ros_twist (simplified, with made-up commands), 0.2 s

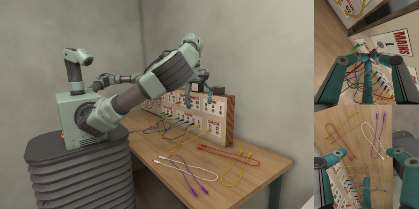R 448 -336 1150, 5 -5 -100, -74 67 -7, 95, tips 0 -56 147, 48 28 146, -48 28 146. L 664 344 1030, 63 0 -77, 77 1 63, 6, tips 0 18 147, 8 0 142, -8 0 142. Base. Camera -70 -883 1330, 49 84 -24, 85 -52 -6

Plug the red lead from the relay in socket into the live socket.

right_twist: {linear: {x: 0.000, y: 0.000, z: 0.000}, angular: {x: 0.00, y: 0.00, z: 0.00}}
right_gripper: {position: 0.096}
right_thumb: {thumb_x: 0.000, thumb_y: 0.000, thumb_z: 0.000}
right_index: {index_x: 0.000, index_y: 0.000, index_z: 0.000}
right_middle: {middle_x: 0.000, middle_y: 0.000, middle_z: 0.000}
left_twist: {linear: {x: 0.026, y: 0.005, z: 0.003}, angular: {x: 0.00, y: -0.01, z: 0.04}}
left_gripper: {position: 0.004}
left_thumb: {thumb_x: 0.000, thumb_y: 0.000, thumb_z: 0.000}
left_index: {index_x: 0.000, index_y: 0.000, index_z: 0.000}
left_middle: {middle_x: 0.000, middle_y: 0.000, middle_z: 0.000}
cmd_vel: {linear: {x: 0.000, y: 0.000}, angular: {z: 0.00}}
